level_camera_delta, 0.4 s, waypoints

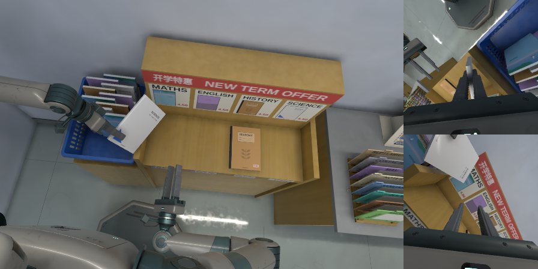R -21 953 200, 11 1 99, 61 -79 -6, 40. L -228 899 312, 45 89 -10, -66 40 64, 12. Base. Camera 1248, 8 94 34, 100 -9 0

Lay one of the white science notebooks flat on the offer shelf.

R440476503518496517500 L608490462481446474488
